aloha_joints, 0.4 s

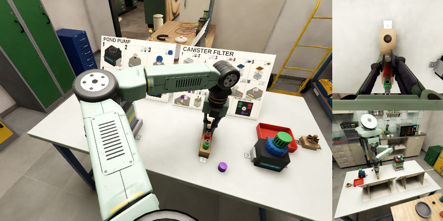R joints -33 103 90 109 77 86 -58, 663 -178 62, 0 0 -100, -30 -95 0, 16. Torso joints 604. Base. Head 0 44. Camera 238 0 558, 73 0 -69, 0 -100 0
[-0.575, 1.803, 1.568, 1.898, 1.350, 1.501, -1.014, 0.13, 0.604, 0.000, 0.000, 0.000, 0.000, 0.759]

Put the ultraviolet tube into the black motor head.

[-0.576, 1.805, 1.558, 1.896, 1.345, 1.510, -1.013, 0.00, 0.604, 0.000, 0.000, 0.000, 0.000, 0.759]
